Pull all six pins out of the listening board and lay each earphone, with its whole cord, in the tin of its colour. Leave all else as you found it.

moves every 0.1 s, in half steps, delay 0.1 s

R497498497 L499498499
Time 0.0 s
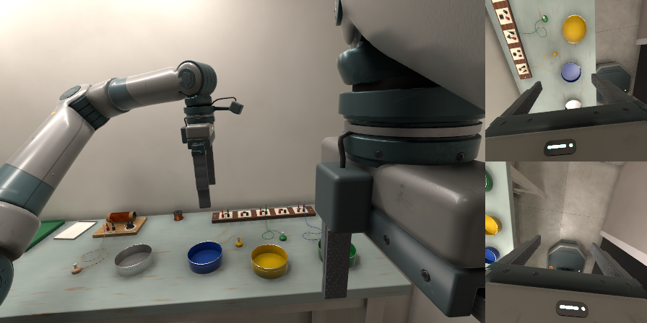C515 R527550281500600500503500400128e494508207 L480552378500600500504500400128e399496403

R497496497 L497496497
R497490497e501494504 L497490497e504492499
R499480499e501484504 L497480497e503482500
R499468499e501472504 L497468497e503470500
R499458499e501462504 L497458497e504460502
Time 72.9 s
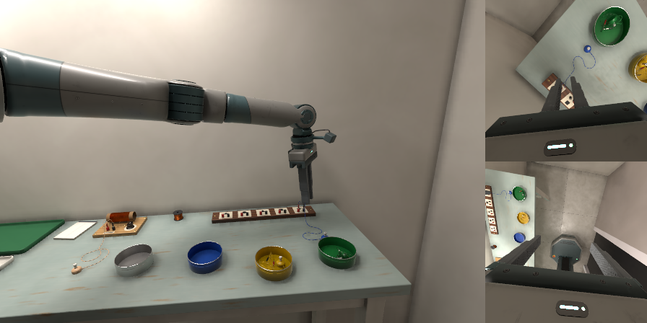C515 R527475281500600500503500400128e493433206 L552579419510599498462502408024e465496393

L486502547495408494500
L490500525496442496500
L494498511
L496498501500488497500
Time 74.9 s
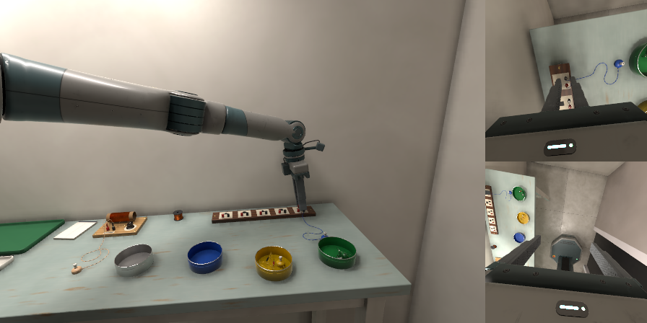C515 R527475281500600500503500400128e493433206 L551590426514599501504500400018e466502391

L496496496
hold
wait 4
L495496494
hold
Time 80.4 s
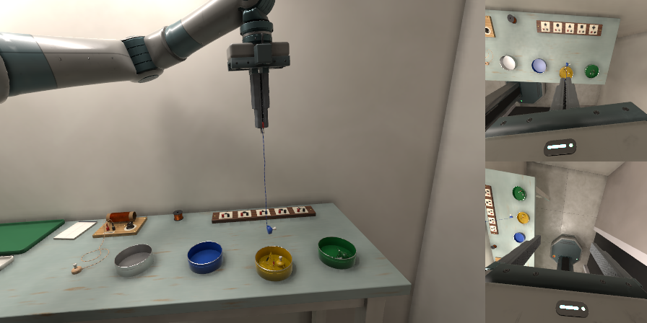C515 R527475281500600500503500400128e493433206 L510513380502600500597498525003e431468414

L371498470
L381498472498500504500
L395498476
L408498478
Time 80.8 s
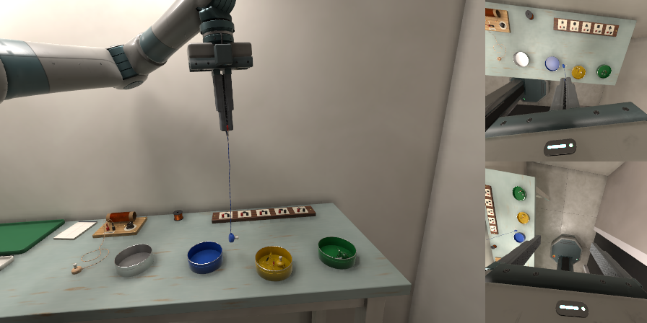C515 R527475281500600500503500400128e493433206 L490513376501600500596499527003e419471418

L422498479
L433498482
L447498486
L461498489
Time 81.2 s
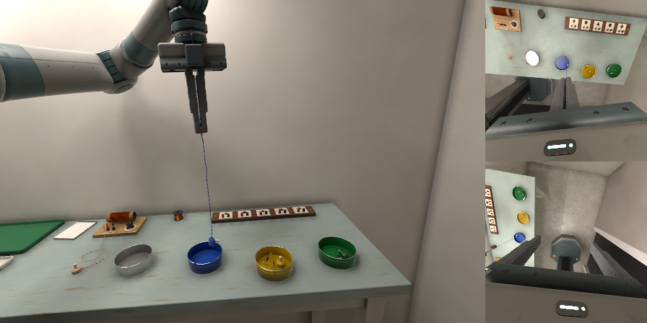C515 R527475281500600500503500400128e493433206 L478513373500600500596500527003e412473419

L475498493
L488498495
hold
hold
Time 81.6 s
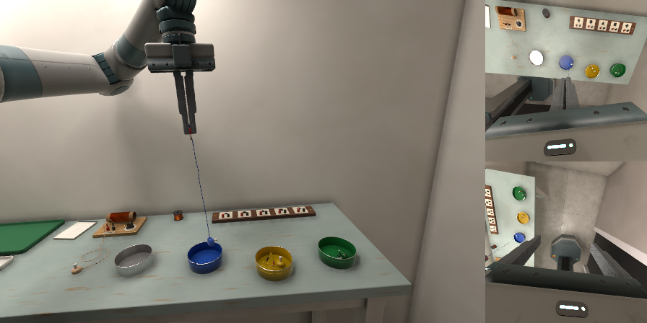C515 R527475281500600500503500400128e493433206 L475513373500600500596500527003e410474420

hold
hold
hold
L499498499
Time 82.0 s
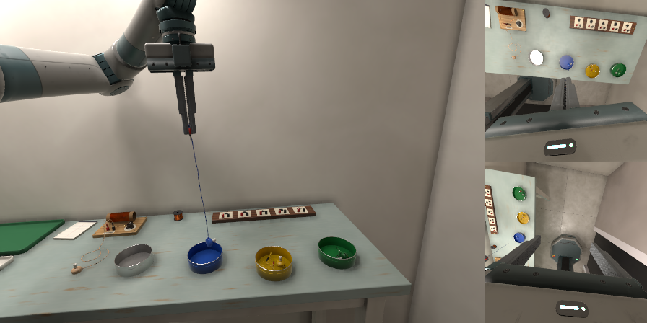C515 R527475281500600500503500400128e493433206 L475513373500600500596500527003e410473420

hold
hold
hold
hold
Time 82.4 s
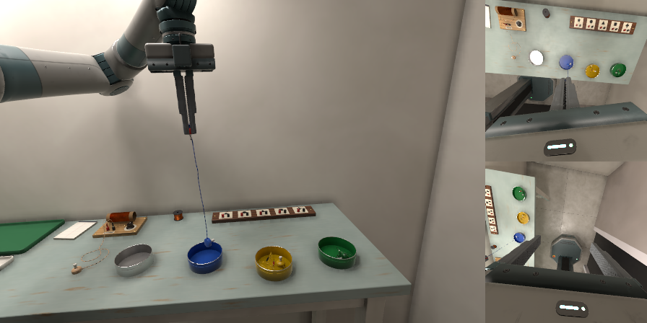C515 R527475281500600500503500400128e493433206 L475513373500600500596500527003e410474420

hold
hold
hold
hold
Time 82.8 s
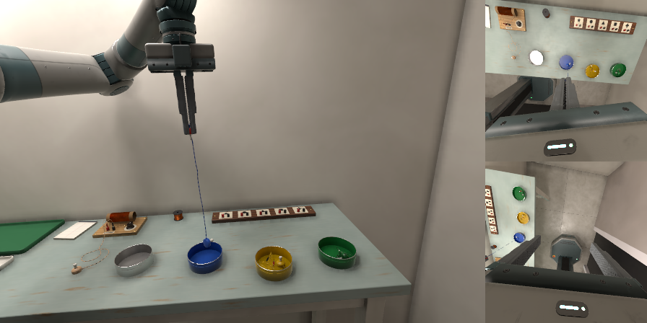C515 R527475281500600500503500400128e493433206 L475513373500600500596500527003e410474420

hold
hold
hold
hold
